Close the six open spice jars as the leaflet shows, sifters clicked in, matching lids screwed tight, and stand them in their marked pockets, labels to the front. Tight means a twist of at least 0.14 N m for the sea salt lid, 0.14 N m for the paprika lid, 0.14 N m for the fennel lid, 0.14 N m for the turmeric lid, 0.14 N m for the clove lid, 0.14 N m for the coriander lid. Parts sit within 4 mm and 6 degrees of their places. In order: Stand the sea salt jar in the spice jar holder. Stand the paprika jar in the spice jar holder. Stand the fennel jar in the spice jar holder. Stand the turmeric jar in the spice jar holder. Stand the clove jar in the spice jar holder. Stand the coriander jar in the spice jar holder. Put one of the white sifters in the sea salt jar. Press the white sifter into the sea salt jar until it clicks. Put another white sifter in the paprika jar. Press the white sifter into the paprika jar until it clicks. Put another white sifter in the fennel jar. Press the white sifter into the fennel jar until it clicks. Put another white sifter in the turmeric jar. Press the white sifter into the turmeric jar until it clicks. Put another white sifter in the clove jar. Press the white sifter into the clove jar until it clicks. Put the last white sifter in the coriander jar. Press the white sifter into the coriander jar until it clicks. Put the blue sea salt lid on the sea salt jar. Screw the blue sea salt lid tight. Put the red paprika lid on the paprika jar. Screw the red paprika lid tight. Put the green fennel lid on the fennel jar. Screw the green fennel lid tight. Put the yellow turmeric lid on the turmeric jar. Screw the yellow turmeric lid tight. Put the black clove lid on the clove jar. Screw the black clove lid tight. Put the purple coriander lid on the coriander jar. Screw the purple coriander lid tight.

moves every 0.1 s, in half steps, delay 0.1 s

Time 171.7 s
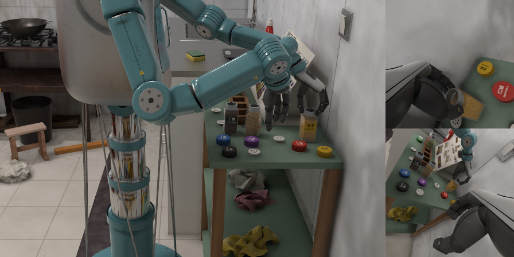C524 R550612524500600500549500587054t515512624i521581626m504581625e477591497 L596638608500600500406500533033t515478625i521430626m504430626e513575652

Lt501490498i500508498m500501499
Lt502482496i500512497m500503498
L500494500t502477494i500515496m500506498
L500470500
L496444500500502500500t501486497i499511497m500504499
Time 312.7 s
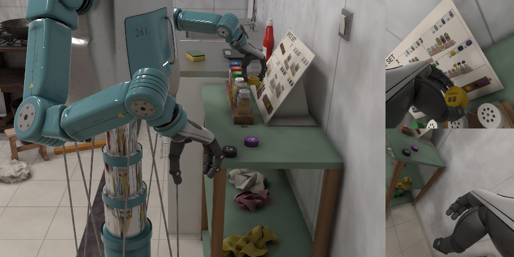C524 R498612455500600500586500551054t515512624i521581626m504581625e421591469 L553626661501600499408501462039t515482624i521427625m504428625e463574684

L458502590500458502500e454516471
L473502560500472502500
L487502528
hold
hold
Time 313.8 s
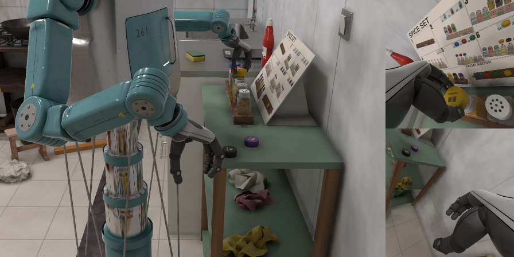C524 R499612456500600500586500551054t515512624i521581626m504581625e422591470 L545626681500600499424500435039t515482624i521427625m504428625e454576679

hold
L494508497
L493518495
L496514497
hold
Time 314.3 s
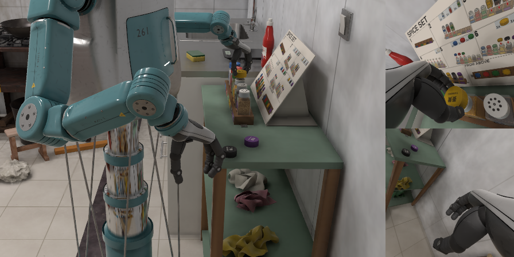C524 R499612456500600500586500551054t515512624i521581626m504581625e422591470 L544628680500600499424500435039t515482624i521427625m504428625e453577678

hold
hold
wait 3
L500500502
hold
hold
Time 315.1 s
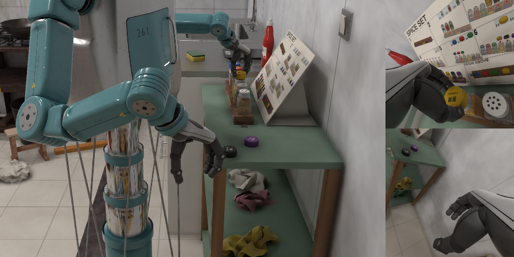C524 R499612456500600500586500551054t515512624i521581626m504581625e422591470 L544628680500600499424500435039t515482624i521427625m504428625e453577678

hold
L502500500502498500500
L502502500504498500500
L502506500
L502510500
L500512500
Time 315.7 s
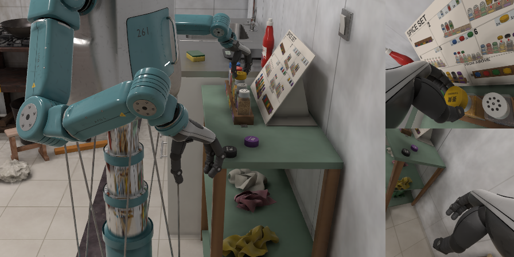C524 R499612456500600500586500551054t515512624i521581626m504581625e422591470 L545629680501600501424501435039t515482624i521427625m504428625e453578677

L500512500
L500512500
L500512500
L500510500
L500510500
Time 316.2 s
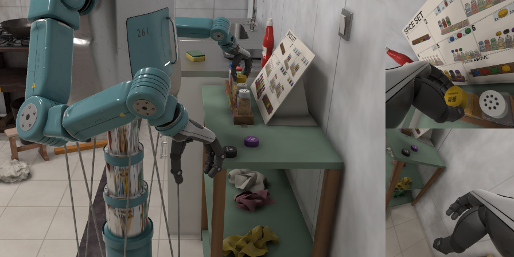C524 R499612456500600500586500551054t515512624i521581626m504581625e422591470 L545632680501600501424501435039t515482624i521427625m504428625e453579676

hold
hold
L500504502500500500500
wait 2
L500504500500526500500e487482510
L500504500500556500500e475472511
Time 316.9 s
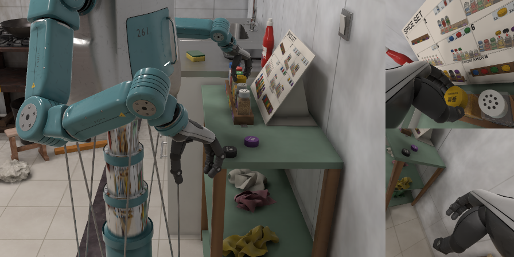C524 R499612455500600500586500551054t515512624i521581626m504581625e422591470 L545633680501600501424501435039t515482624i521427625m504428625e453580676

L498506498500580500500e474464515
L498506498500594500500e487454528
L498504500500594500500e508434547
L498504500500588500500e529424557
L498506502498584500500e542434551
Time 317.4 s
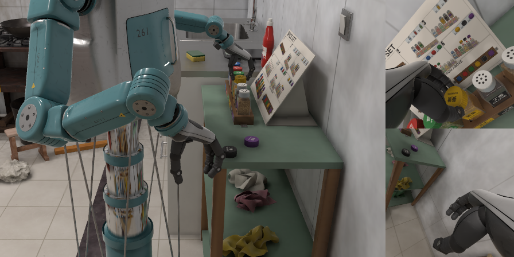C524 R499612455500600500586500551054t515512624i521581626m504581625e422591470 L545633680501600501400501499039t515482624i521427625m504428625e450568683

L498506502500580500500e541484523
L500504500500578500500e536536496
L498504500500586500500e546566482
L498504498498600500500e572550493
L498504498498608500500
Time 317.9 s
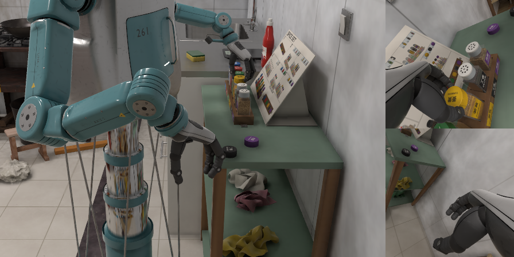C524 R499612455500600500586500551054t515512624i521581626m504581625e422591470 L545633680502600500421501561039t515482624i521427625m504428625e461568687

L498506500500610500500
L498504500500610500500
L498504498500610502500
L498504500502610502500e602460508
L498504500502610500500
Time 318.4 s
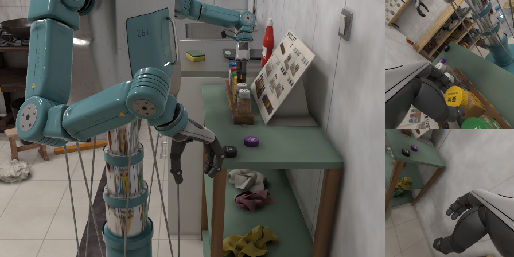C524 R499612456500600500586500551054t515512624i521581626m504581625e422591470 L544633679502600498516502599039t515482624i521427625m504428625e486566691

L496504500500610500500
L496504502500610502500e571466491
L498504502502608502500t499483497m501506498
L498504502500606500500
L498504502500592500500
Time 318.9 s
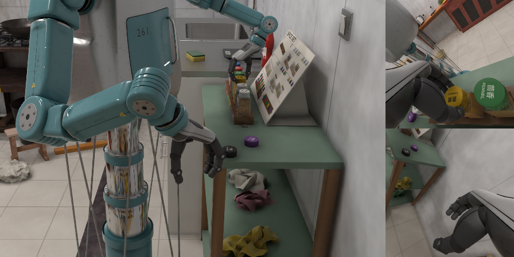C524 R499612455500600500586500551054t515512624i521581626m504581625e422591470 L544634680500600498592501540039t515482624i521427625m504428625e506556690

L498504502500576502500
L498504502500550500500
L498504500500522500500
hold
hold
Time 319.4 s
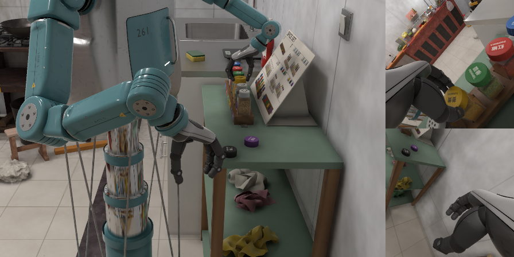C524 R499612455500600500586500551054t515512624i521581626m504581625e422591470 L544634680499600499599501484039t514482624i521427625m504428625e511552690

L498500500t501487498i500507498m500504498
L498498500t500496500i500502500m500501500
Lt500501500i500499500m500499500
L498500500500496500500t500501500i500499500m500499500
L500500500500474500500t500502500i500498500m500498500
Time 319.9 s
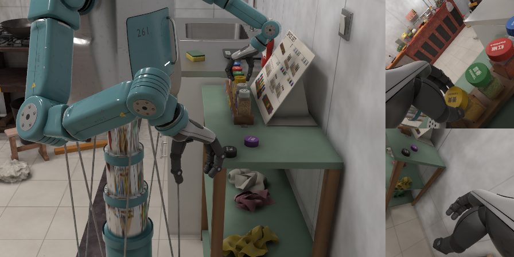C524 R499612456500600500586500551054t515512624i521581626m504581625e422591470 L544633680499600499599501484042t514484625i521426626m504427625e511552690

L500500500500446500500t500502500i500498500m500497500
L500500500500420500500t500504500i500496500m500496500e480520502
L500500498498402500500t500503500
L500500498498394500500t501500500i500497500m500497500
L500500500500390502500
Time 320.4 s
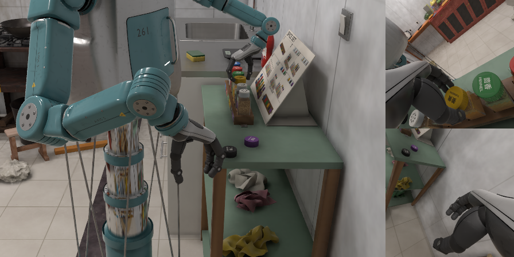C524 R499612456500600500586500551054t515512624i521581626m504581625e422591470 L544633680500600498592501539050t514488624i521422625m504423625e506556690

L500500500500390502500e431530508
L500502498500390500500t500499500m500499500
L500500498500390500500t500499500
L500500500498390500500e401526494
L500500500498390500500e395534480
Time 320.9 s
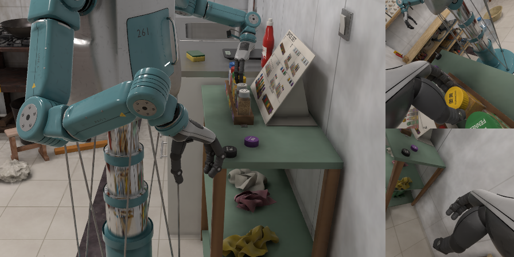C524 R499612456500600500586500551054t515512624i521581626m504581625e422591470 L544633679501600498515502599051t515487624i521421625m504421625e486565691

L502500500500390500500e393544467
L502502500500390500500
L502500500500390500500e407546445
L500500500500390500500e417550433
L502500498500390500500
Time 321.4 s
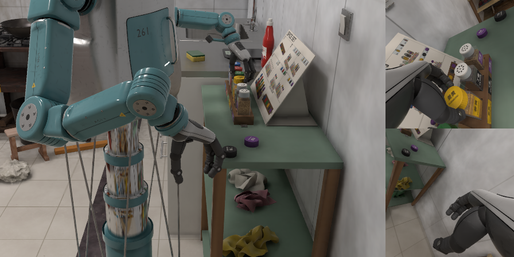C524 R499612456500600500586500551054t515512624i521581626m504581625e422591470 L544633680501600500423501564050t515486624i521421625m504421625e459575682

L502500498500392498500e456560419
L502500498500392498500e479572406
L502502500500392500500e502566415
L502502500500390502500e519546443
L502502498500392502500e537532475
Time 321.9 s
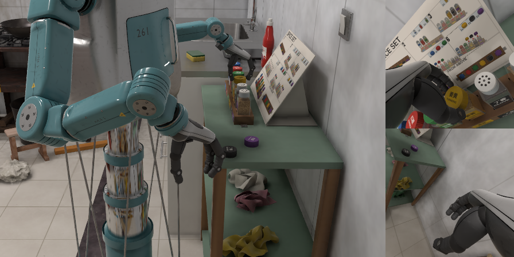C524 R499612455500600500586500551054t515512624i521581626m504581625e422591470 L544633680501600500405502470050t515486624i521421625m504421625e450590661

L502500500500396500500e552524498
L502498502502410500500e561522503
L502500500502430502500e559518501
L500502498500460504500
L500502500500484502500
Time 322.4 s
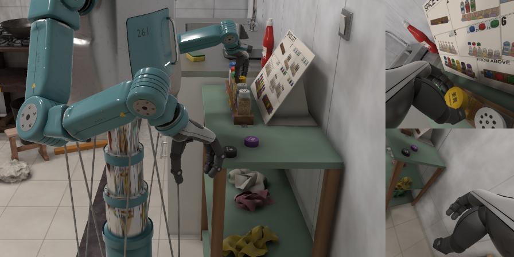C524 R499612456500600500586500551054t515512624i521581626m504581625e422591470 L545633680502600501461502408050t515486624i521421625m504421625e461597658

L498502500
L498502500e501496508
Le499496508
hold
Lt500498500i500502500m500502500
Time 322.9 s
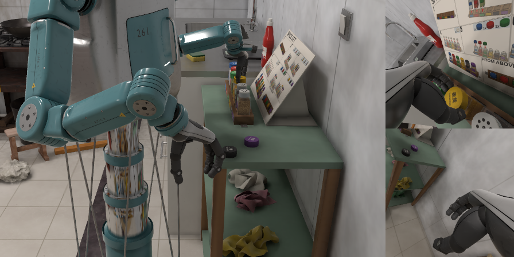C524 R499612455500600500586500551054t515512624i521581626m504581625e422591470 L545633680501600502468502405050t515486624i521421625m504421625e463598658

Lt500495500i500505500m500505500
L500504500t500495500i500505500
Lt500495500i500505500m500505500
L500502500t500501500i500501500m500505500
Lt500499500i500501500m499500500
L500500502500504500500t501492499i500504499m500500499
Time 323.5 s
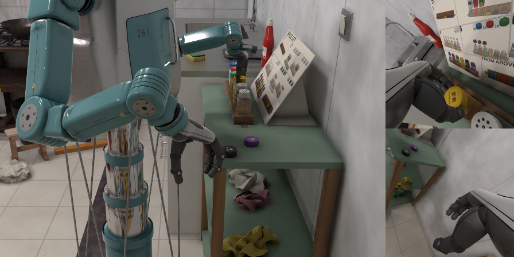C524 R499612455500600500586500551054t515512624i521581626m504581625e422591470 L545633680501600501467502405043t515484625i521425626m504426625e463598658

L500502500500526500500t501485497i500508498m500502499
L500502500500554500500t501481496i500511498m500504499
L500500500500580500500
L500500500500598500500i499512498m500505499e439406582
L500502500498610500500e452394586
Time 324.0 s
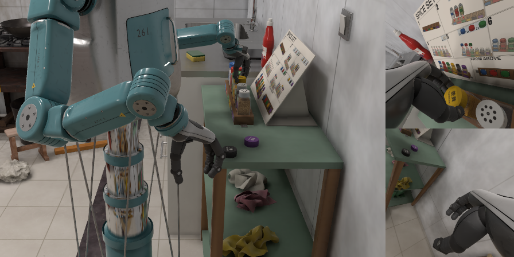C524 R499612455500600500586500551054t515512624i521581626m504581625e422591470 L545634680500600501437501423040t516481624i522426625m504426625e455591665

L500502500498612498500
L500500500498596496500
L500500500498578498500e526402567
L500500500500568500500e526450535
L500502500500566500500e526480519
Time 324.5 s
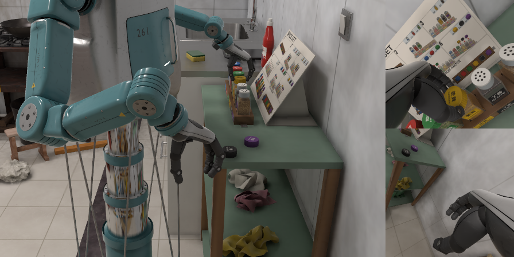C524 R499612456500600500586500551054t515512624i521581626m504581625e422591470 L544634680501600500400501501040t516481624i521426625m504427625e452562687

L500502502500568500500e525506507
L502500502500570500500e525538493
L502500500500578500500e534564480
L500502498500594500500e561562485
L500502498500608500500
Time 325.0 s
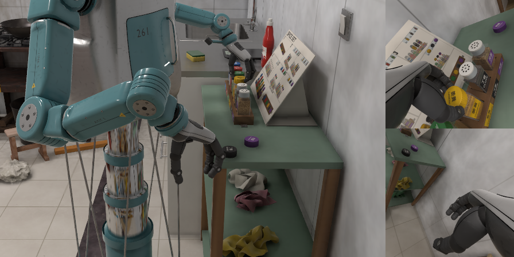C524 R499612456500600500586500551054t515512624i521581626m504581625e422591470 L544634680501600500421501561040t516481624i521426625m504427625e459567687

L500502498500614500500t499484497
L500502500500616500500
L500500500500616502500
L500500500502614502500e608466507
L500500500502612500500e595460503
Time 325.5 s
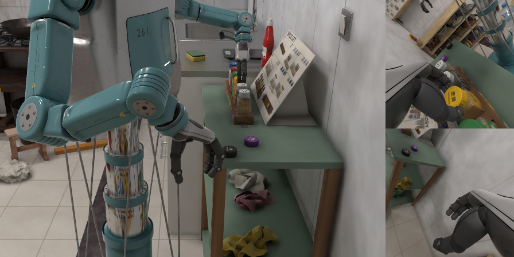C524 R499612456500600500586500551054t515512624i521581626m504581625e422591470 L544634680501600497511503599040t515481624i521426625m504427625e485566691

L498500502502604500500
L498500502502586502500
L498500502502564502500
L500500500500534500500
hold
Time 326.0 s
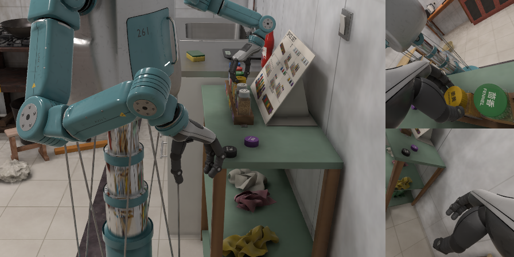C524 R499612455500600500586500551054t515512624i521581626m504581625e422591470 L544634680499600498581502558040t516481624i521426625m504427625e503559690

L498500500500502500500
hold
L500500500500506500500t497479496i500515497m501506499
L500500500500518500500t497477494i500516496m501506498e512488501
L500500500500530500500
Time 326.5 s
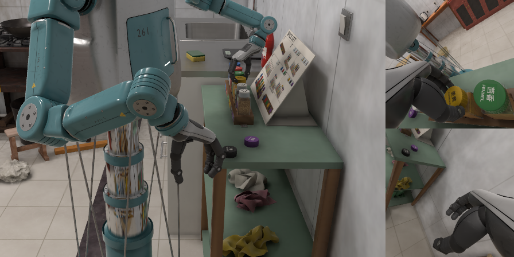C524 R499612456500600500586500551054t515512624i521581626m504581625e422591470 L544634680499600498584502554039t516481624i521426625m504427625e504559690

L498500500500534500500t497477494
L498500500500536500500
L498500502500536500500
L500500502500532500500
L500500500500520500500
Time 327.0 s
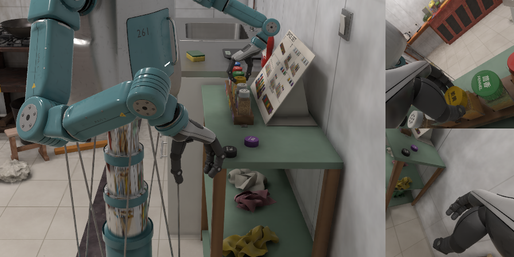C524 R499612455500600500586500551054t515512624i521581626m504581625e422591470 L544634680499600498597501525039t518481624i520427625m504428625e508556690

Lt493477495
hold
Lt491477494
Lt494485497i500510498m501504499
L498498500t498497500i500502500m500501500
Lt500501500i500499500m500499500
L500496500t500501500i500499500m500498500
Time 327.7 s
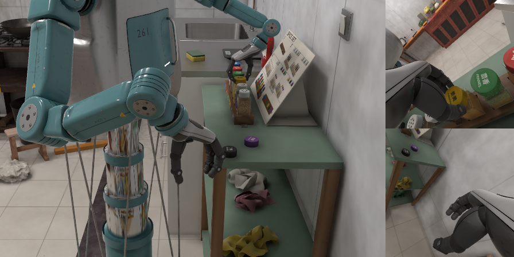C524 R499612455500600500586500551054t515512624i521581626m504581625e422591470 L544634680499600498598501520039t520482625i520426625m503428625e508555690

L500488500t499501500i500498500m500498500
L500466500t499502500i500497500m500498500
L496452484500492500500t498506500i500493500m500493500
L489462439500470500500t497510499i500490500m501489500
L481480395502444500500t497508500e470522504
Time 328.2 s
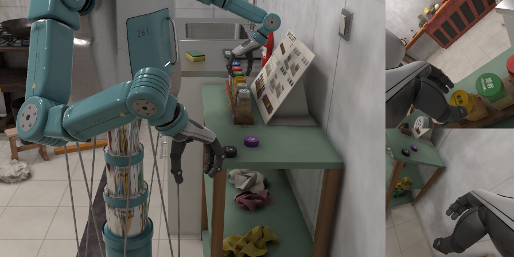C524 R499612456500600500586500551054t515512624i521581626m504581625e422591470 L544628679499600498598501521048t520485625i520422625m503423625e506553691

L478494372500422500500t497504500i501496500
L477502364498406500500
L479508363498394500500
L479516363498388500500
L480526365498384500500t499500500
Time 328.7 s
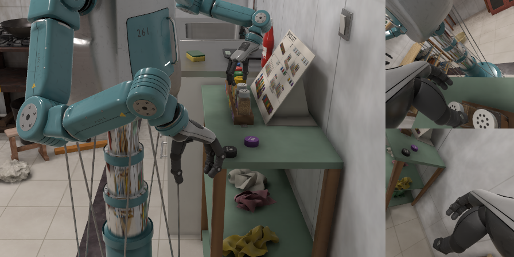C524 R499612456500600500586500551054t515512624i521581626m504581625e422591470 L539626647500600500560500580063t516493625i521414625m504414625e493564691

L482534369498386500500
L485538379496392500500
L486540387496400498500e408590419
L485542391496406497500e395604380
L483542393498410496500e391594348
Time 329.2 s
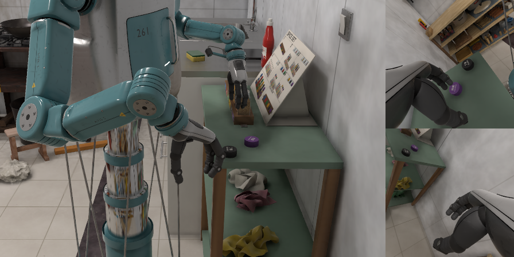C524 R499612456500600500586500551054t515512624i521581626m504581625e422591470 L534635615499600501465499594064t515493624i521414625m504414625e471583679

L481544394498412498500e402568343
L479546394498416500500e419542345
L477544394500420498500e433524349
L484528421500444498500e459510392
L493510461
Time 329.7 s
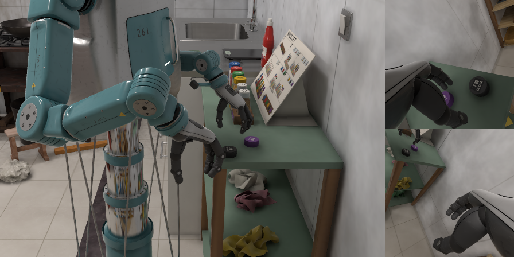C524 R499612456500600500586500551054t515512624i521581626m504581625e422591470 L530646591499600499412499547064t515493625i521414625m504414625e448599639

hold
hold
L500500498500500500500
hold
hold
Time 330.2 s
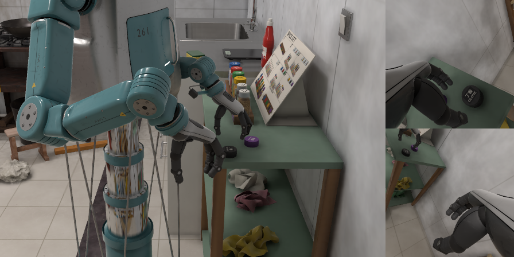C524 R499612456500600500586500551054t515512624i521581626m504581625e422591470 L528649583500600499405500531064t515493625i521414625m504414625e446599633

L499504488500526500500e548510561
L495510478500550500500e598512611
L495514478500562500500e609506606
L495512478500558500500e593498573
L496506484500536500500
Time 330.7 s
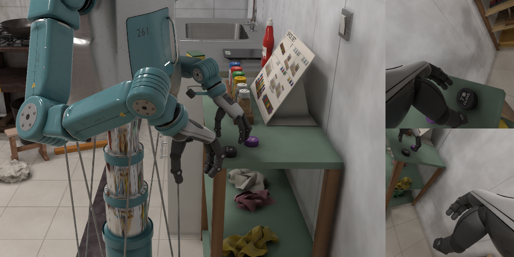C524 R499612456500600500586500551054t515512624i521581626m504581625e422591470 L528650580500600500415500552064t515493625i521414625m504414625e461601649

L497502494500514500500
hold
hold
L502522500498500502500t500498500i500503500m500502501
L502542500t500495500i500505500m500505501
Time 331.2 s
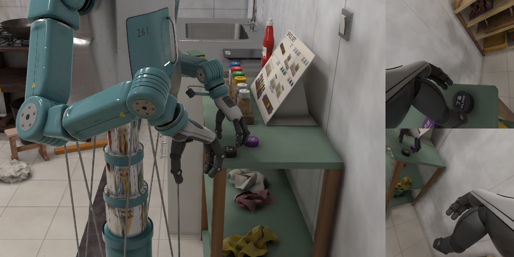C524 R499612456500600500586500551054t515512624i521581626m504581625e422591470 L527651578501600500428500570064t515493625i521414625m504414625e468601654

L502542500i500505500m500505500
L500530498t500496500i500505500m500505500
L500516500t500496500i500505500m500505500
Lt500496500i500505500m500505500
Lt500496500i500505500m500505500
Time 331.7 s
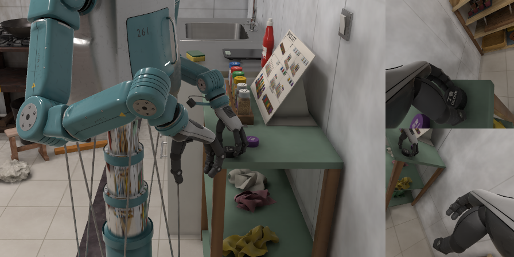C524 R499612456500600500586500551054t515512624i521581626m504581625e422591470 L527660577500600499428500570051t515488625i521422625m504421625e469601653

Lt500496500i500505500m500505500
Lt500496500i500505500m500505500
Lt500501500i499500500m500505500
Lt500497500i500502500m500501500
L500496500t501489499i500506499m500502499
